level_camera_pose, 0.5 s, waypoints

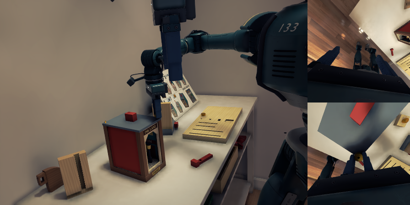R -19 313 913, 0 100 -1, -24 1 97, 23. L 25 71 449, 0 100 0, -2 0 100, 110. Base. Camera 540, -3 28 96, 99 11 0
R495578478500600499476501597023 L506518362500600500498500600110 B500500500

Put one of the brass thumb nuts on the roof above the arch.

R495578479501600499579500561000
